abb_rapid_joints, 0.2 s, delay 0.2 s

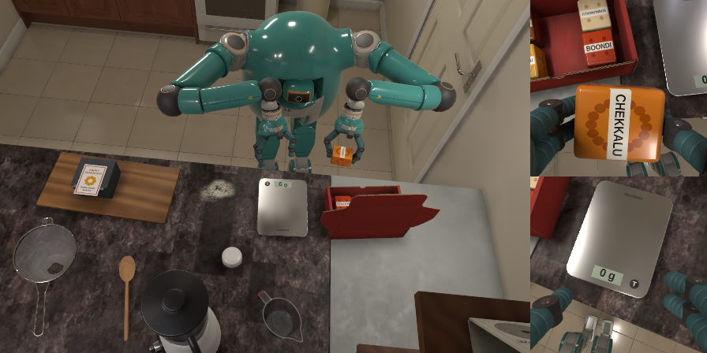R joints 95 62 -54 131 83 -93 164, 417 -108 160, 41 11 -91, 25 -97 0, 84, tips 0 -51 145, 12 50 147, -12 50 147. L joints 92 61 -52 131 81 -95 163, 418 111 152, 40 -10 -91, -27 -96 -1, 61, tips 0 39 145, 12 -39 146, -12 -39 146. Torso joints 467. Base. Camera 1207 -255 1317, -52 8 -85, 8 100 4
T_ROB_R: MoveAbsJ [95.2,62.3,-54.1,130.6,82.9,-93.3,164.4], vmax, fine, tool0;
T_ROB_R: g_MoveTo 84.0;
T_ROB_R: Set_thumb [0.0,-51.4,145.1];
T_ROB_R: Set_index [11.5,49.7,146.7];
T_ROB_R: Set_middle [-11.5,49.8,146.8];
T_ROB_L: MoveAbsJ [92.2,60.7,-52.0,130.7,81.0,-95.4,162.9], vmax, fine, tool0;
T_ROB_L: g_MoveTo 61.2;
T_ROB_L: Set_thumb [0.0,39.4,145.1];
T_ROB_L: Set_index [11.5,-38.8,146.5];
T_ROB_L: Set_middle [-11.5,-39.1,146.3];
Set_torso [466.6];
Set_base [0.0,0.0,0.0];

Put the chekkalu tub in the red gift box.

T_ROB_R: MoveAbsJ [95.0,62.6,-54.0,130.8,82.8,-93.1,164.2], vmax, fine, tool0;
T_ROB_R: g_MoveTo 84.3;
T_ROB_R: Set_thumb [0.0,-51.6,145.1];
T_ROB_R: Set_index [11.5,49.6,146.7];
T_ROB_R: Set_middle [-11.5,50.1,146.8];
T_ROB_L: MoveAbsJ [92.4,60.3,-52.1,130.6,81.0,-95.6,163.0], vmax, fine, tool0;
T_ROB_L: g_MoveTo 46.3;
T_ROB_L: Set_thumb [0.0,27.8,143.3];
T_ROB_L: Set_index [11.5,-28.9,145.5];
T_ROB_L: Set_middle [-11.5,-30.2,145.3];
Set_base [-3.9,31.5,5.5];
